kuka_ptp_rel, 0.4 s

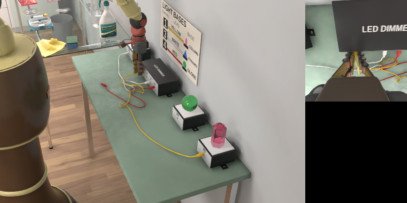R joints -37 59 31 57 0 32 19, 580 409 43, 1 1 -100, 31 -95 0, 11. Torso joints 406. Base. Camera 505 -1249 1026, 7 81 -58, 100 -8 1

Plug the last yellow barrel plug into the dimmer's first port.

PTP_REL {A1 0.00, A2 -0.17, A3 0.09, A4 0.17, A5 0.12, A6 -0.09, A7 -0.19}
GRIP(28.1)
